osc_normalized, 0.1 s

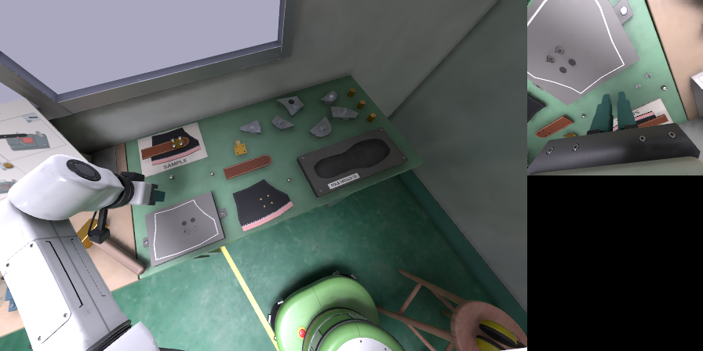R 735 398 81, 19 -10 -98, 42 91 -1, 14. Base. Head -22 67. Camera 496 173 552, 36 -15 -92, -38 -93 0

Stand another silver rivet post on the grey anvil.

[0.088, 0.055, -0.023, -0.002, 0.003, -0.039, 0.71, 0.000, 0.000, 0.000, 0.000, 0.000]
